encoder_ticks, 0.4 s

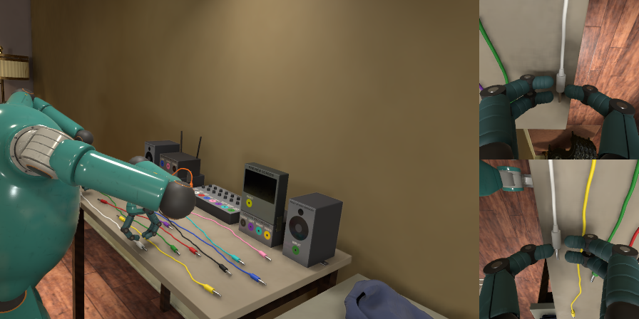R joints 61 57 -63 135 72 -100 86, 292 -185 26, 1 -13 -99, 100 3 0, 13, tips 0 -16 130, 12 15 130, -12 15 130. L joints 62 98 -77 134 77 -71 56, 280 386 25, -2 14 -99, -100 -2 2, 13, tips 0 16 129, 12 -15 131, -12 -15 131. Torso joints 485. Base. Camera -195 -1177 554, 65 73 -22, 76 -64 9
2744,2697,1330,3587,2864,909,3032,13,0,-16,130,12,15,130,-12,15,130,2752,3165,1169,3573,2924,1239,2681,13,0,16,129,12,-15,131,-12,-15,131,485,0,0,2048

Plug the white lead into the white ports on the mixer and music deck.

2718,2676,1300,3570,2812,924,3033,13,0,-16,130,12,14,131,-12,15,130,2723,3134,1154,3557,2878,1258,2702,13,0,16,130,12,-15,131,-12,-15,131,485,0,0,2048
